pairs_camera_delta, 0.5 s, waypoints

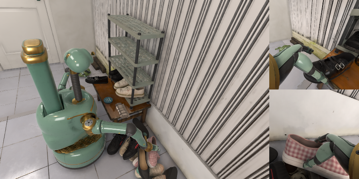R 140 454 1103, -9 39 92, 96 27 -2, 68, tips 11 -1 105, 18 79 106, 2 81 106. L -467 -144 1410, 71 53 47, 6 62 -78, 81, tips 12 13 102, 18 -92 103, 4 -93 104. Camera 1150, 9 -78 -62

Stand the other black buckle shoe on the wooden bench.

R: position x=+6 y=+3 z=-9 rotation rx=-3.7 ry=-7.7 rz=+18.5 grip=-15 thumb thumb_x=+6 thumb_y=+46 thumb_z=-8 index index_x=-2 index_y=-26 index_z=+0 middle middle_x=+2 middle_y=-19 middle_z=-2 | L: position x=+0 y=+0 z=+0 rotation rx=-0.5 ry=+0.3 rz=+0.6 thumb thumb_x=+0 thumb_y=+0 thumb_z=+0 index index_x=+0 index_y=+0 index_z=+0 middle middle_x=+0 middle_y=+0 middle_z=+0
